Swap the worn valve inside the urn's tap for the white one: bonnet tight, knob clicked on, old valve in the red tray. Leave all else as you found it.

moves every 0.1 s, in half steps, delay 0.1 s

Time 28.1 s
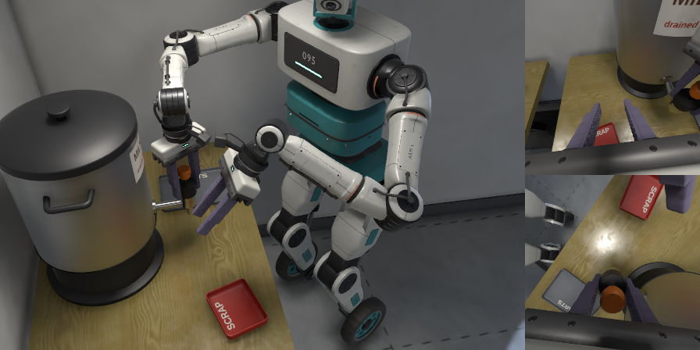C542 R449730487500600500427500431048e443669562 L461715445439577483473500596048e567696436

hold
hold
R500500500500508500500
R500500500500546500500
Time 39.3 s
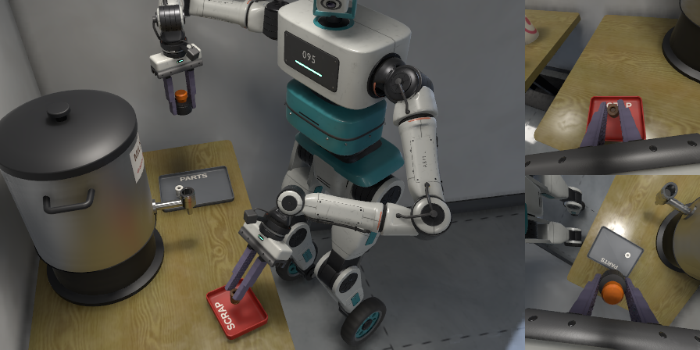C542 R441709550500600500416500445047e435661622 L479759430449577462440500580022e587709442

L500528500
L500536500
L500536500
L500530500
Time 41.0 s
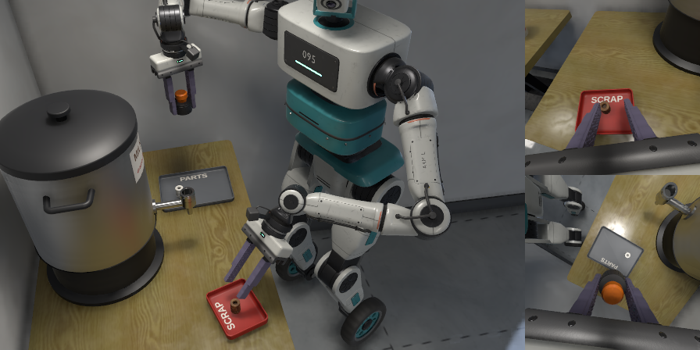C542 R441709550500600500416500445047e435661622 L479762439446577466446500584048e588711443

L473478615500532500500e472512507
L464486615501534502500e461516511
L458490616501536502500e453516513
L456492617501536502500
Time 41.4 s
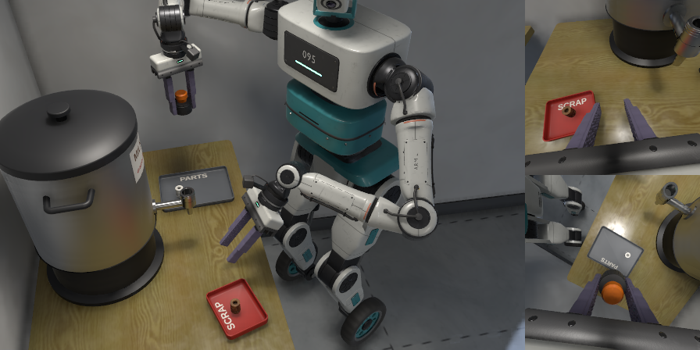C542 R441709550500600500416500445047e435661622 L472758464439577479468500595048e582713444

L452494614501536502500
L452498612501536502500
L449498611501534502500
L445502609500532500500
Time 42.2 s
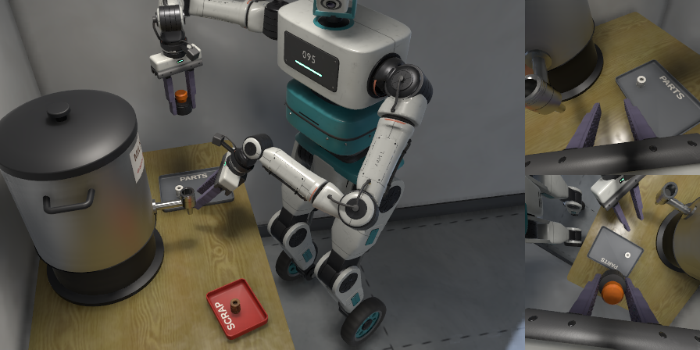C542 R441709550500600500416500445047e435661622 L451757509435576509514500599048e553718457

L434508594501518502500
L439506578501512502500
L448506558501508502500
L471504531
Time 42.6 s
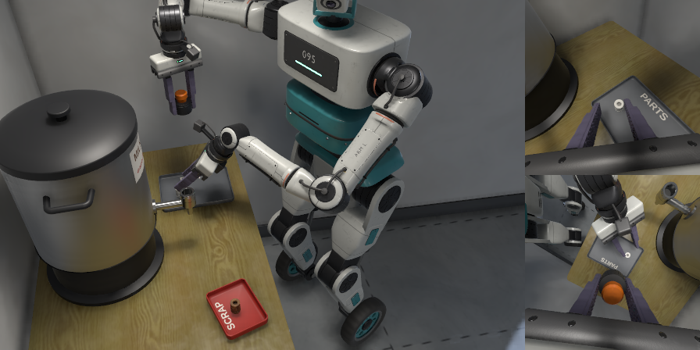C542 R441709550500600500416500445047e435661622 L435759531437575519528500596048e537717470

hold
L499500498
hold
hold
L497512504
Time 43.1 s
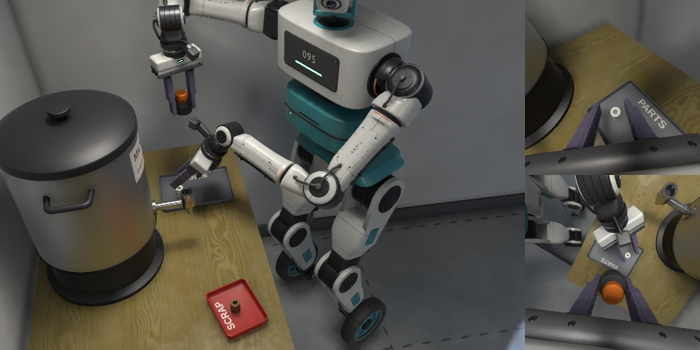C542 R441709550500600500416500445047e435661622 L433760533437575519529500596048e534717474

L495526507
L495534507
L497536504
L498530501
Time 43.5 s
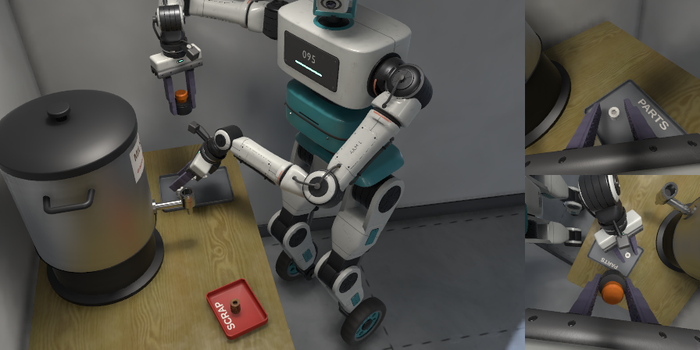C542 R441709550500600500416500445047e435661622 L432764534437575519529500596048e534718475

L500522500
L500512500
hold
hold
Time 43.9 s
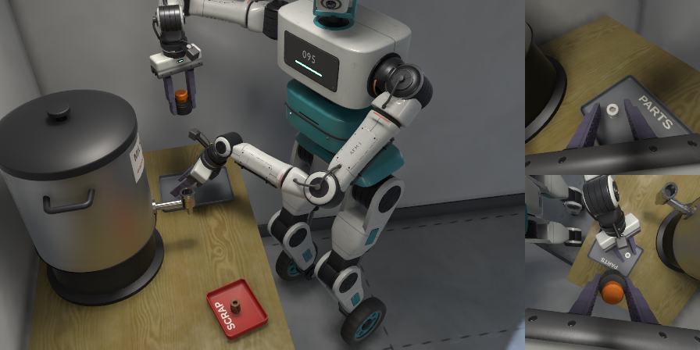C542 R441709550500600500416500445047e435661622 L432769535437575519529500596048e535720477

hold
L500500500500500500460
L500500500500500500460
L500500500500500500460
L500500500500500500460
hold
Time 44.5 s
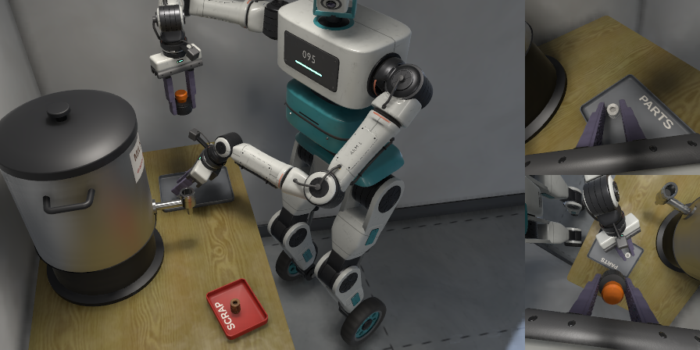C542 R441709550500600500416500445047e435661622 L431769534437575519529500596023e535720477

hold
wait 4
L500478500
L502452499
L504426494499496498500
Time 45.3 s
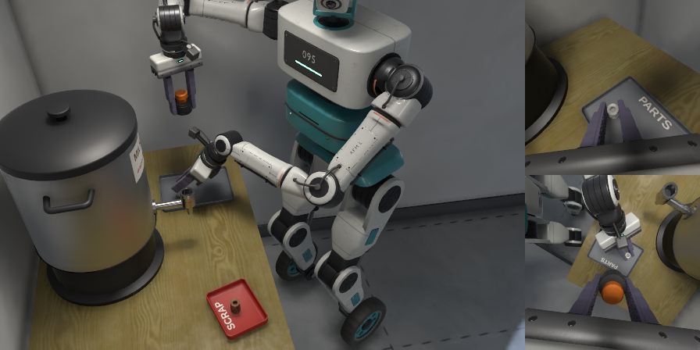C542 R441709550500600500416500445047e435661622 L431766534437575519529500596022e534719476

L505408488499492498500
L508398480500488500500
L511396470500486500500
L515400459500480500500
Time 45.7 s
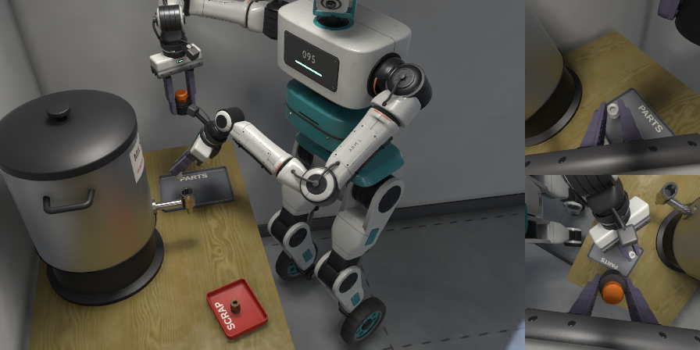C542 R441709550500600500416500445047e435661622 L433746531435575515522500597023e531714473

L518406448500476500500
L525414434500474500500
L527424421499472498500
L528440409499474498500
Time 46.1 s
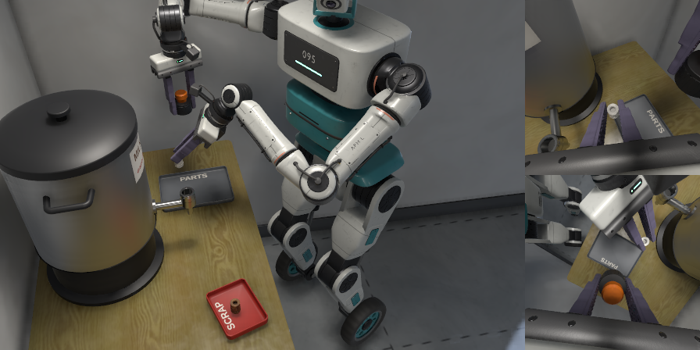C542 R441709550500600500416500445047e435661622 L438726518434575504505500600023e530707467

L529456402500476500500
L528474401500480500500
L526490406499486498500
L519502423500492500500
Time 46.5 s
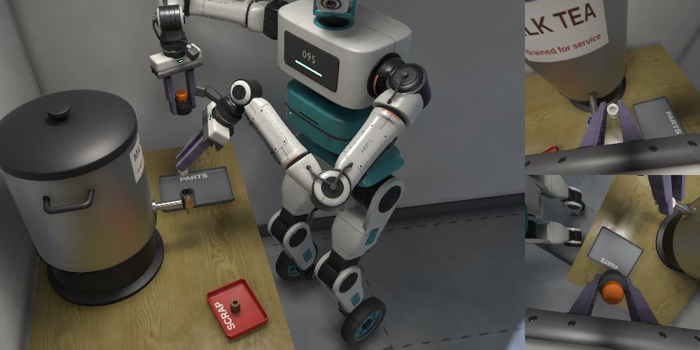C542 R441709550500600500416500445047e435661622 L444717498434575493488499599022e535703458

L513510442500496500500
L508508467
hold
hold
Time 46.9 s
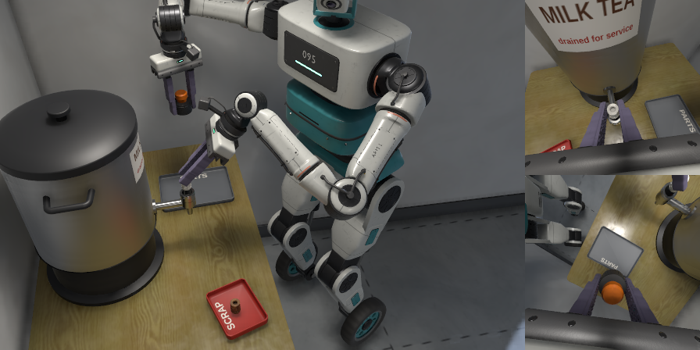C542 R441709550500600500416500445047e435661622 L447719487435575491486499599022e543704452

hold
hold
L498504501
L498510501
L498512501
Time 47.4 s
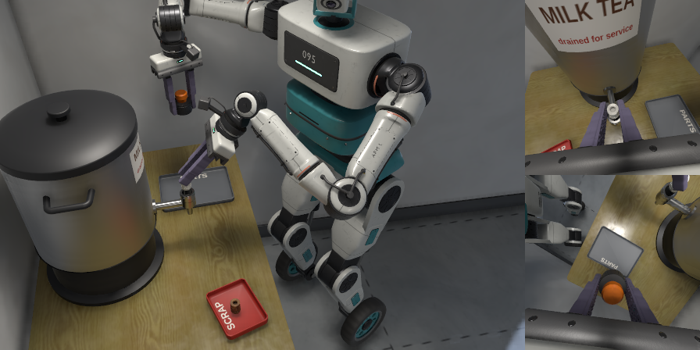C542 R441709550500600500416500445047e435661622 L447719487435575491486500599022e543704452

L500512500
L502512499
L502512499
L501512502
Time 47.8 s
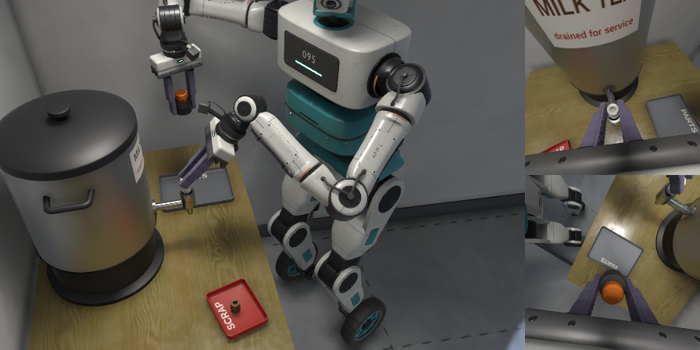C542 R441709550500600500416500445047e435661622 L447721487435575491486500599022e543705452

L501512502
L500510500
L500510500
L500512500
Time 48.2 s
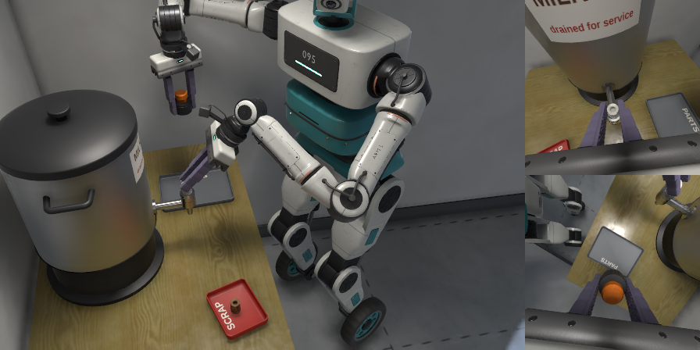C542 R441709550500600500416500445047e435661622 L447724487435575491486500599022e544706452

L500512500
L500512500
L500512500
L500510500
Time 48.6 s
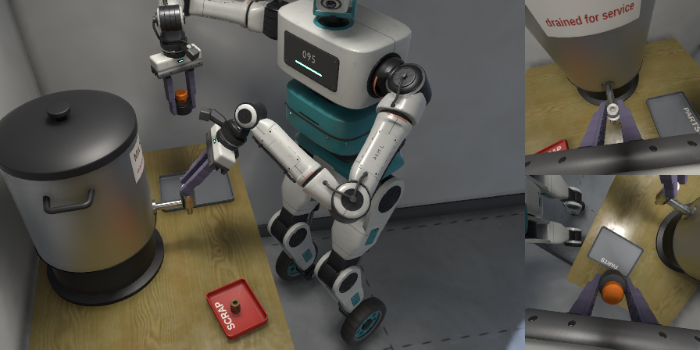C542 R441709550500600500416500445047e435661622 L447726487435575491486500599022e545707453

hold
hold
L500500500500500500500
hold
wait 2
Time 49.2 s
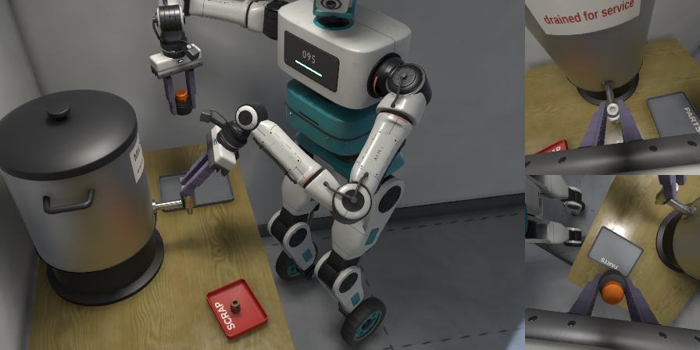C542 R441709550500600500416500445047e435661622 L447727487434575491486500599022e546708453

L500500500500500500525
hold
hold
hold
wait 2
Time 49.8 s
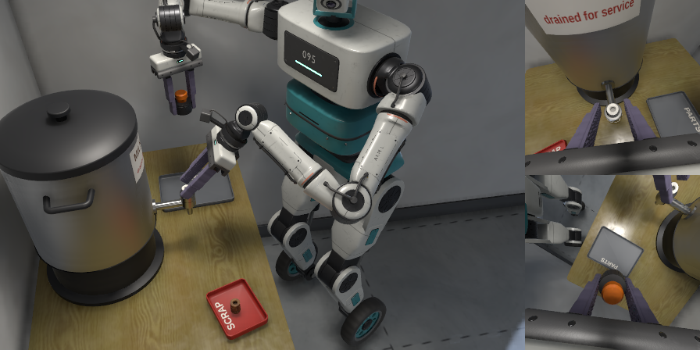C542 R441709550500600500416500445047e435661622 L447727487434575491486500599047e546708453

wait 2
R503504471 L502480495
R508510440500498500500 L506462486499498498500
R508516411500496500500 L517456453501494497500
R510518392498494501500 L529460420501490497500
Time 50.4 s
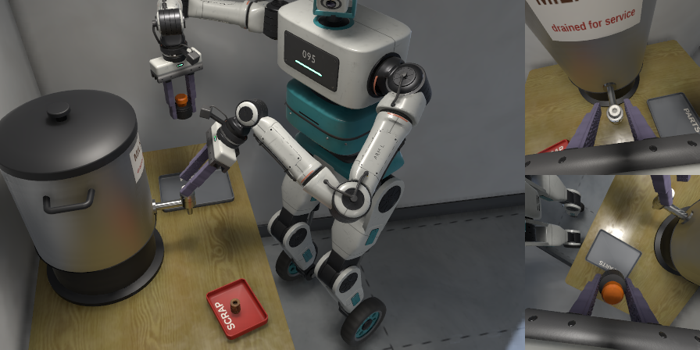C542 R442710544500600500417501445047e433661616 L447723486435575490485500599047e545706452

R514520381498492501500 L538470398501488497500
R513520379499492503500e507494386 L539482391501488497500
R513520379498492501500 L536490390501490497500
R513518379498490501500 L535496392501492497500
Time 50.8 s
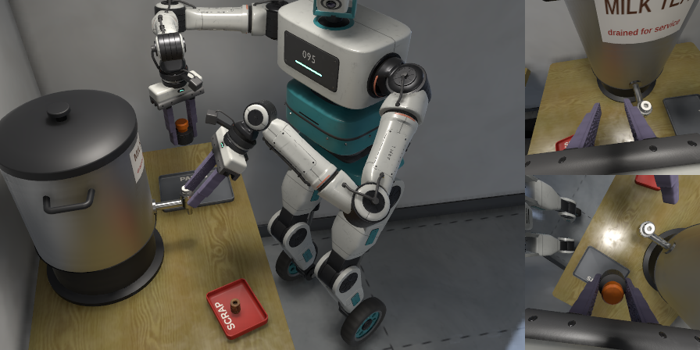C542 R445715519500600501420501441047e433661591 L455716466437576486477500597047e555701444

R513520388498490501500 L528498409499494498500
R510520401498492501500 L517500433499496498500
R508520422498494501500 L509500464
R506516445
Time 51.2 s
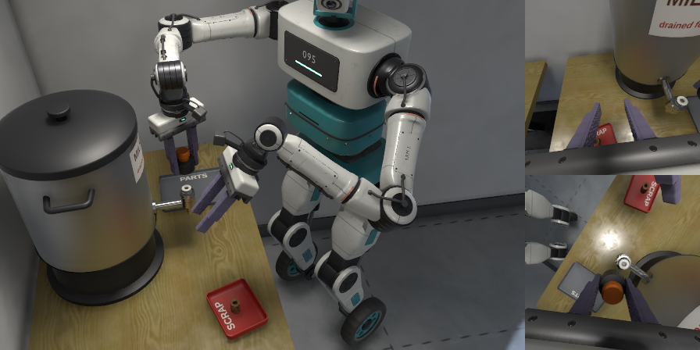C542 R448718497500600501423501436047e440662568 L461716448439577483473500596047e565699438

R503508471
R500502491
hold
hold
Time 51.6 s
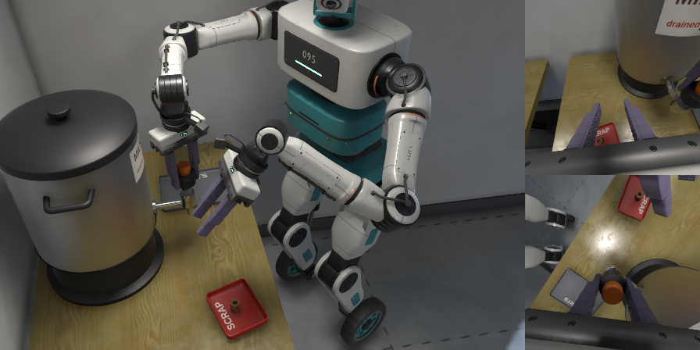C542 R449721487500600501425500434047e444663561 L461716445439577483473500596047e566699438

hold
hold
R500504500
R498508501
R498510501
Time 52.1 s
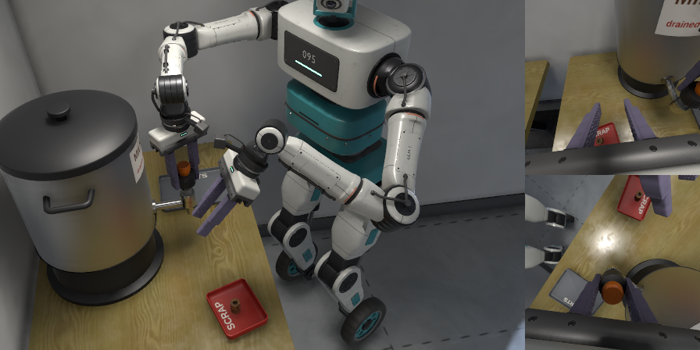C542 R449722487500600500425500434047e444663562 L461716445439577483473500596047e566699438

R500510500
R500512500
R500512500
R500512500
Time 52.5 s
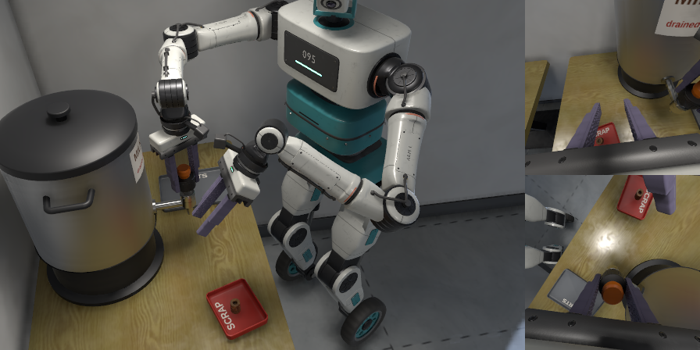C542 R448724487500600500425500434047e443664562 L461716445439577483473500596047e566699438

R500510500
R500510500
R500512500
R500512500
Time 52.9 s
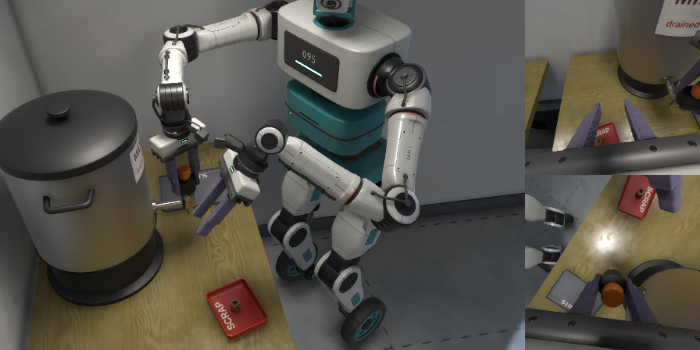C542 R449727487500600500425500434047e443666562 L461716445439577483473500596047e566699438

R500512500
R500512500
R501512502
R500508500
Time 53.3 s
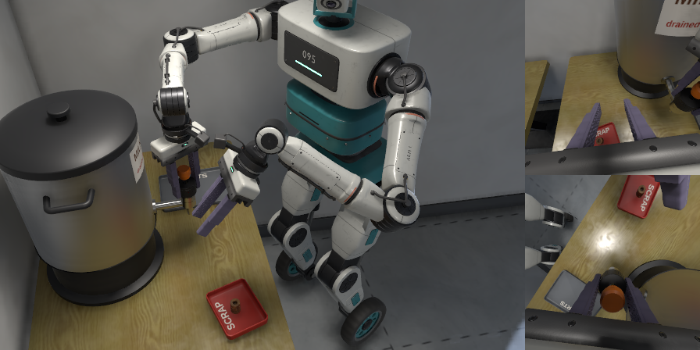C542 R448729488500600500425500434047e443667562 L461716445439577483473500596047e566699438

hold
hold
R500504500500548500500e498496501
R502502499500596500500
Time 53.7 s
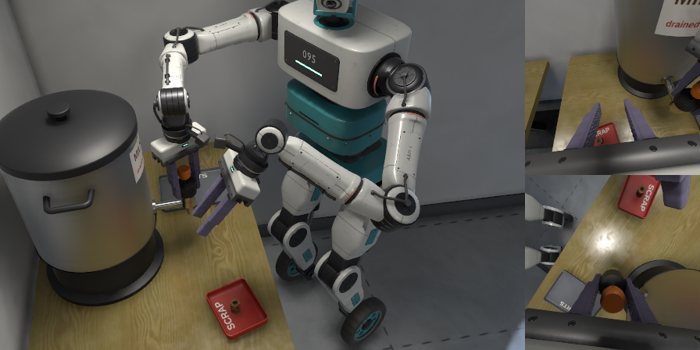C542 R448730488500600500425500434047e443667562 L461716445439577483473500596047e566699438

R502502499500616500500
R502502499500618500500e498500501
R500502500500618500500
R500502500500618500500
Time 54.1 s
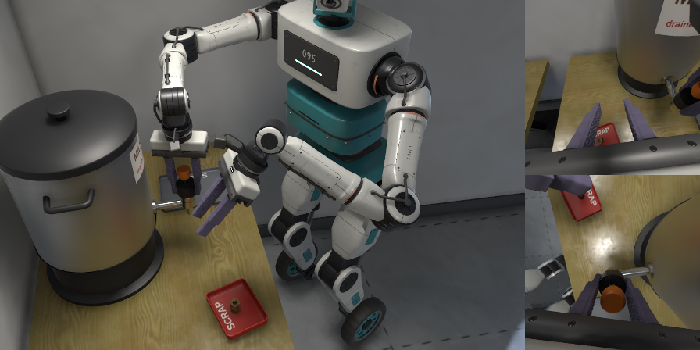C542 R449730488500600500402500518047e443667562 L461716445439577483473500596047e566698438

R500502500500616500500e498500501
R500502500500616500500
R500502500500618500500
R500502500500618500500e498500501
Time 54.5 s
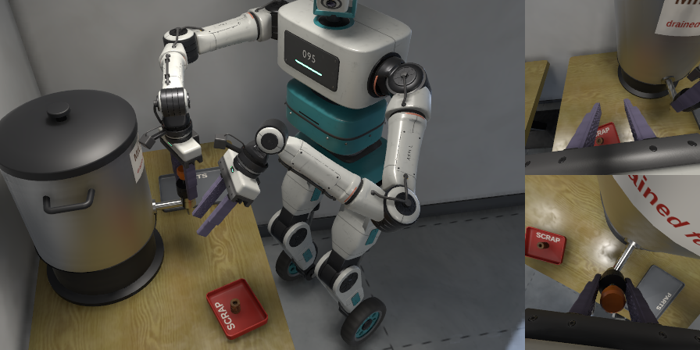C542 R449730488500600500452500587047e443667562 L461716445439577483473500596047e566699438

R500502500500616500500
R500502500500616500500
R500502500500618500500e498500501
R500502500500618500500
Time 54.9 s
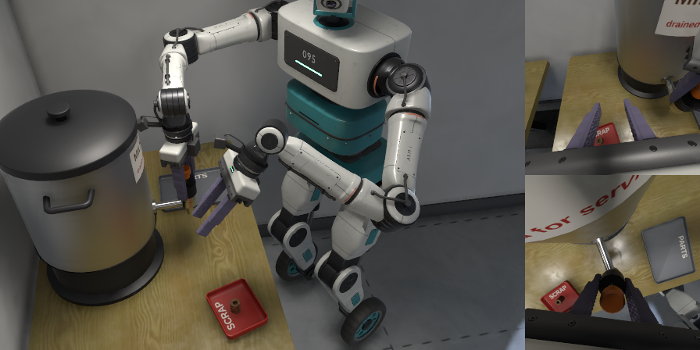C542 R449730487500600500537500593047e443668562 L461716445439577483473500596047e566699438

R500502500500616500500
R500502500500608500514e499498498
R500502500500568500500
R501500502500524500500
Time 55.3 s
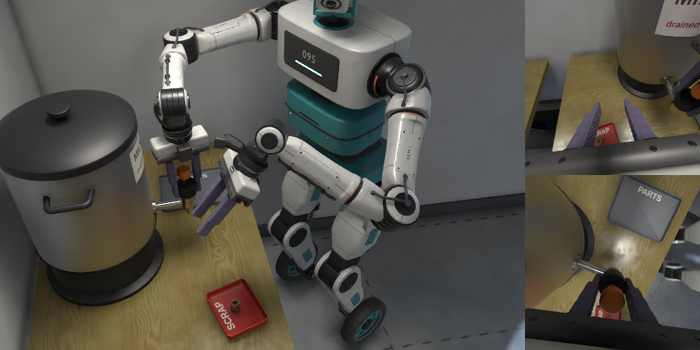C542 R449730487500600500593500538047e443668562 L461716445439577483473500596047e566699438

R501500502500504500500
R500500500
hold
R499500498500492500500
